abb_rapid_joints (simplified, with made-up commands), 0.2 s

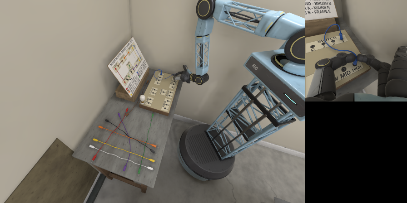R joints 68 88 1 116 -3 -85 84, 312 -546 890, 39 -79 -47, -89 -46 5, 2, tips 0 -14 159, 30 120 161, 0 11 161, -30 125 157. Torso joints 842. Base. Camera 820 333 1732, -20 -58 -79, -96 26 6
MoveAbsJ [67.6,87.5,1.2,116.0,-2.6,-85.3,84.3], v10, fine, tool0;
g_MoveTo 1.8;
Set_thumb [0.0,-13.7,159.1];
Set_index [30.3,119.8,161.3];
Set_middle [0.0,11.4,161.0];
Set_ring [-30.3,124.6,156.9];
Set_torso [841.9];
Set_base [0.0,0.0,0.0];

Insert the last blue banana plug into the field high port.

MoveAbsJ [67.6,87.5,1.2,115.9,-2.6,-85.2,84.4], v10, fine, tool0;
g_MoveTo 0.0;
Set_thumb [0.0,-0.7,150.1];
Set_index [30.3,116.8,163.3];
Set_middle [0.0,-10.6,147.0];
Set_ring [-30.3,117.6,162.9];
